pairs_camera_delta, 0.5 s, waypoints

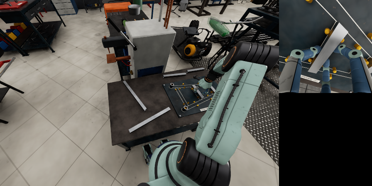R 518 -14 823, 1 56 83, 97 -21 13, 32, tips 0 -21 148, 22 14 147, -21 14 147. Base. Camera 1510, 0 -56 -83

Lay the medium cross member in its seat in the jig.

position x=+0 y=+3 z=+4 rotation rx=+0.1 ry=-0.1 rz=+0.6 grip=-14 thumb thumb_x=+0 thumb_y=+2 thumb_z=-1 index index_x=-1 index_y=-2 index_z=-1 middle middle_x=-1 middle_y=+0 middle_z=+0 | base forward=+0 left=+0 turn_left=+0.0
